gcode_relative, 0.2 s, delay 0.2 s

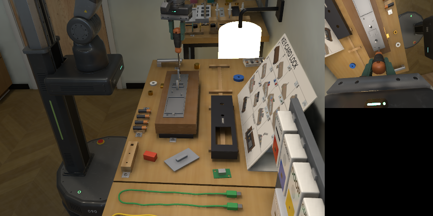R 461 -74 241, 0 1 -100, -97 26 0, 31. Camera 584 -1263 721, -14 81 -56, 99 12 -8

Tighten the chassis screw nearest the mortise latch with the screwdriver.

G91 G1 X-0.8 Y0.6 Z-0.1 A-0.1 B-0.1 C-23.7 S21.6
